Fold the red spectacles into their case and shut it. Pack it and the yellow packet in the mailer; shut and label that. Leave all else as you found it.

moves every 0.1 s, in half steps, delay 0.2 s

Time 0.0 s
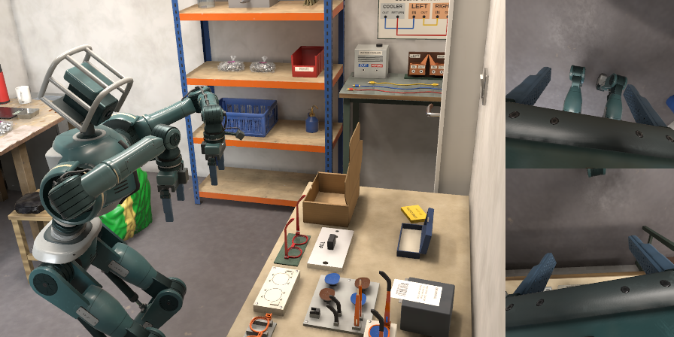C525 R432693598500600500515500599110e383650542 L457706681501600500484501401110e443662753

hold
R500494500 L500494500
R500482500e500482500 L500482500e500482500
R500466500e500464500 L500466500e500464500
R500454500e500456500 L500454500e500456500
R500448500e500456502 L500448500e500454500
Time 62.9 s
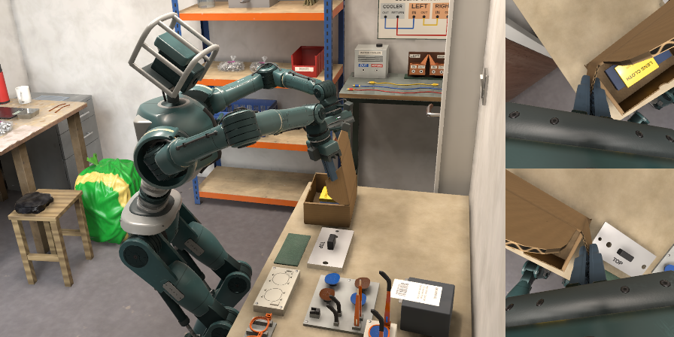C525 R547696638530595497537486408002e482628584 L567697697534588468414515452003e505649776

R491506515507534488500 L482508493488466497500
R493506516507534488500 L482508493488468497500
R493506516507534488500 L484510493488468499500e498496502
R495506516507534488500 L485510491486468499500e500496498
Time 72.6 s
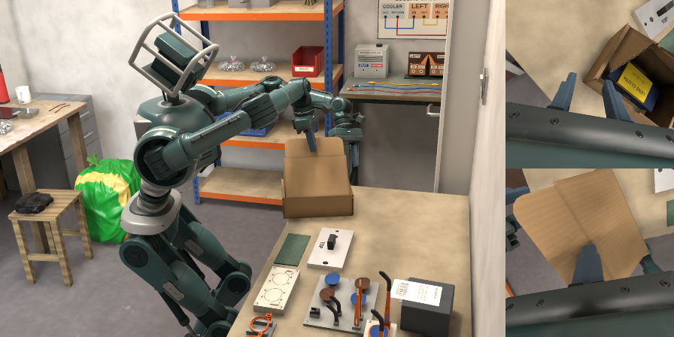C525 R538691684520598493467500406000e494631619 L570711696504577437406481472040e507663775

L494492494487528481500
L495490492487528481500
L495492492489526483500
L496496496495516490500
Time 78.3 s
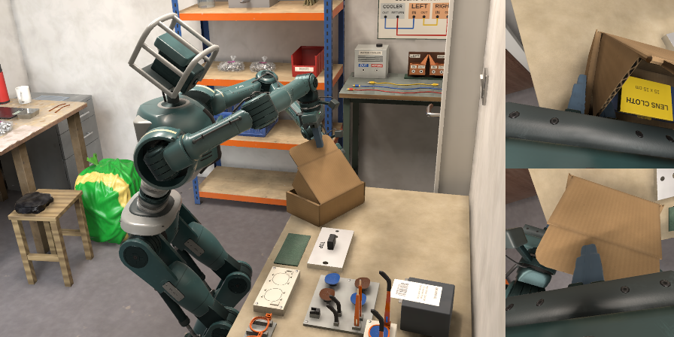C525 R543688685519598493467500406000e495632623 L566723692551568448428501430012e502660782

R500500498 L491500509498476502500
R502498498 L491500507498478500500
L489498507498478500500
R498496498 L488498507498478502500
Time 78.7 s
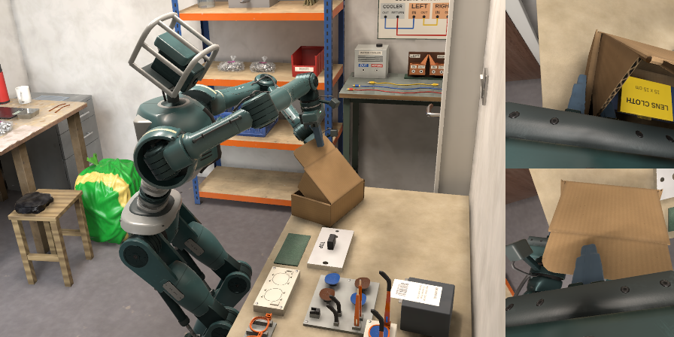C525 R544687685519598493467500406000e495632623 L565723695560568458443500418012e501664783

R494496498 L486500505498480502500
R492496497 L486500505500484502500
R492498499 L484500505500484502500
R494498500 L484502503498484502500
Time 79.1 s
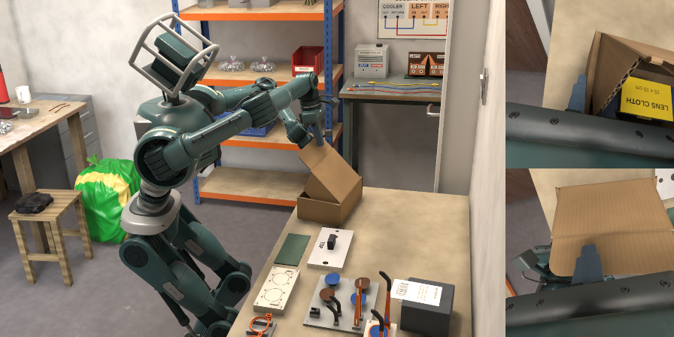C525 R543687685519598493467500406000e494631622 L562723696566568468457499410012e502666783

R494500498 L486504501498488502500
R496500498 L492504501500494502500
L496502502500498502500
hold
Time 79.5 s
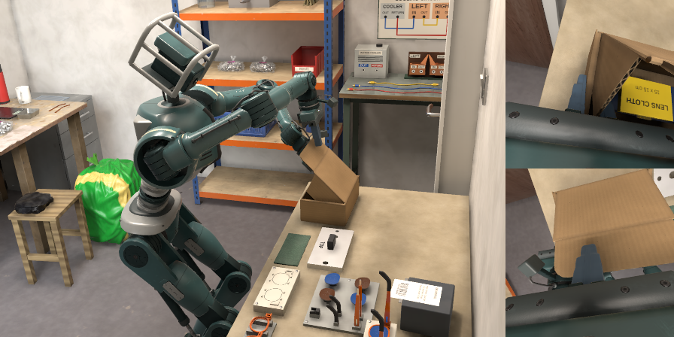C525 R542687684519598493467500406000e494631621 L559723697569568475466499406012e503668781

hold
L500502500500498502523
hold
hold
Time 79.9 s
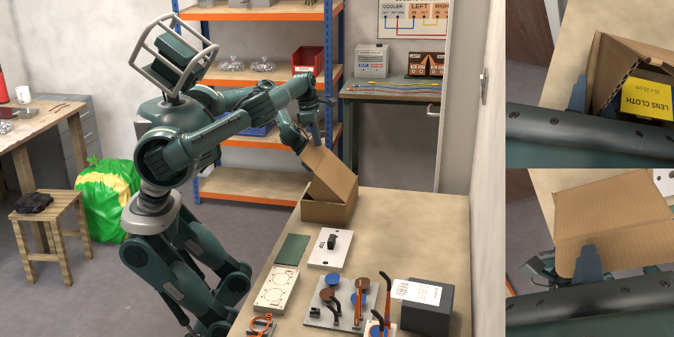C525 R542687684520598493467500406000e494631621 L559723697569568476467500406017e503668781

L500500500500500500500
hold
hold
L498498502
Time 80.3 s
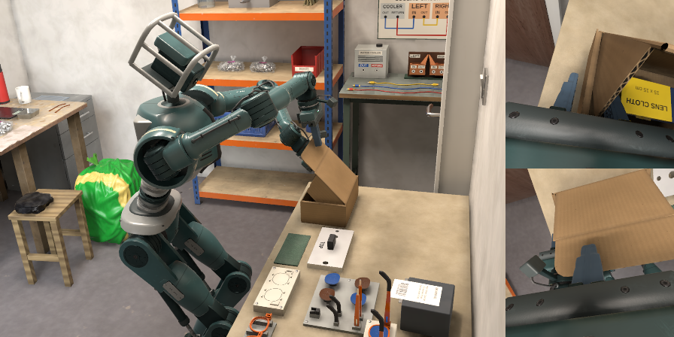C525 R542686684520598493467500406000e494631621 L559723697569568476467500405035e503668781

R500504500 L484484507e493482512
R500508500 L467466512e487478517
R498506500 L457456515e480482527
L453454519e474480528
L453452519
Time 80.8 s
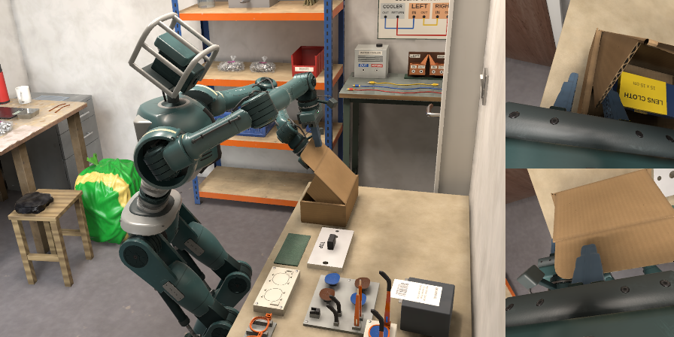C525 R542688684520598493467500406000e494631621 L554718699569568476467500405035e500664785

R500502500 L455454521
L471460542
L492470564500500502496
R500500502 L516486565499502510500
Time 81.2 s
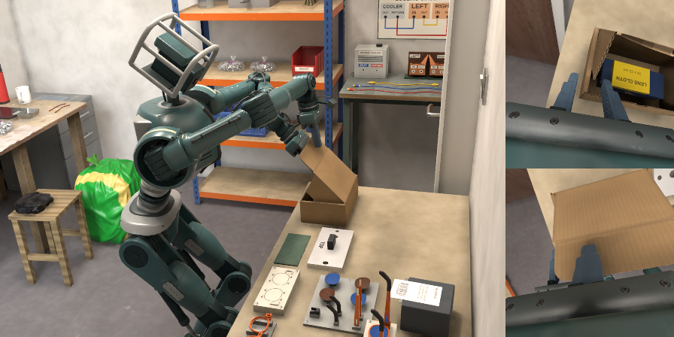C525 R542688684520598493467500406000e494631621 L544708704569568476467499405035e492660793

L537498554499504520496
L546504529496504528496
L544508501496504534496
L543510487496504536496
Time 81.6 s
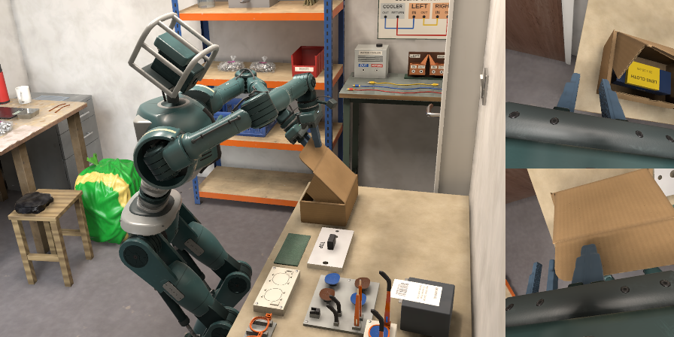C525 R542688684520598493467500406000e494631621 L548705717561575474466495406027e484659799

L543510485496504536496e549482459
L541510487496506536496
L541508487496506536496
L539510481496504536496
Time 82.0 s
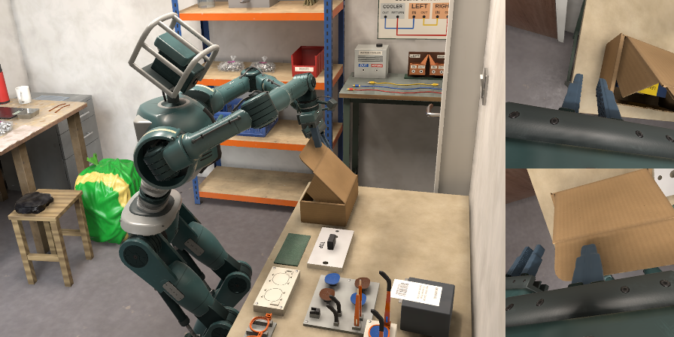C525 R542688684520598493467500406000e494631621 L558707715537587469466482408019e494656791

L538514474496504536496
L531520458500506530496
L522526443502506524496
L514528441505504518497
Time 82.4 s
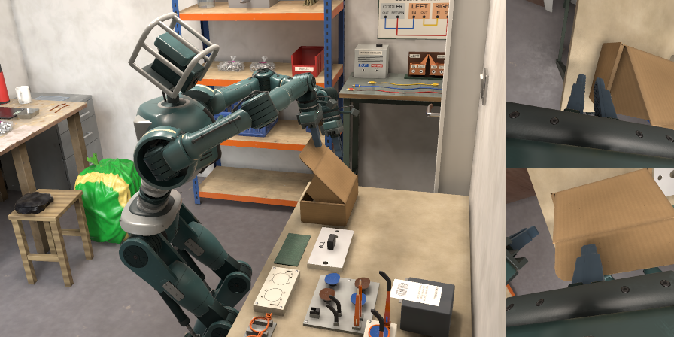C525 R542688684520598493467500406000e494631621 L566710710510593465469469410011e506658777

L509524450503504512500
L504514472502502506497
L503504492
hold
